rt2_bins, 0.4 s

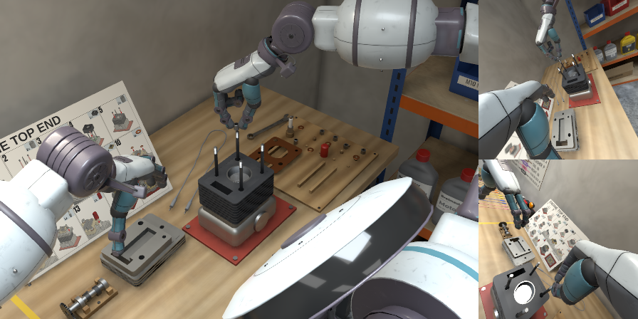R 671 -348 1076, 0 0 -100, 82 57 0, 0, tips 22 45 153, 24 73 155, 9 55 81. L 618 -41 1047, 1 0 -100, -49 87 0, 119, tips 21 31 142, 30 -147 143, 6 -148 143. Base. Camera -30 322 1786, 55 -53 -65, -70 -71 -1

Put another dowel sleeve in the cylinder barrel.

0 128 128 124 128 128 128 255 129 128 128 128 128 128 128 128 128 128 128 128 128 128 128 0 128 128 128 128 128 128 128 128 128 128 128 128
